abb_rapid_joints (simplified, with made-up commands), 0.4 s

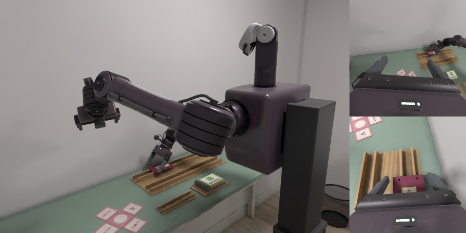R joints 74 -9 -111 17 -38 46 -132, 642 99 40, 0 69 -73, 100 0 0, 106. L joints 71 132 -55 120 -38 37 -82, 401 472 420, 78 -29 -56, -30 -95 8, 110. Torso joints 792. Base. Camera -410 780 648, 76 -61 -25, -63 -77 -3
T_ROB_R: MoveAbsJ [74.1,-9.0,-110.5,17.4,-38.0,46.2,-132.3], v10, fine, tool0;
T_ROB_R: g_MoveTo 105.5;
T_ROB_L: MoveAbsJ [70.7,132.1,-55.0,120.2,-38.4,36.6,-82.2], v10, fine, tool0;
T_ROB_L: g_MoveTo 110.0;
Set_torso [791.6];
Set_base [0.0,0.0,0.0];

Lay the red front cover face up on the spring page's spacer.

T_ROB_R: MoveAbsJ [73.6,-9.5,-111.6,16.5,-36.8,46.9,-131.4], v20, fine, tool0;
Set_base [0.0,-0.1,0.0];
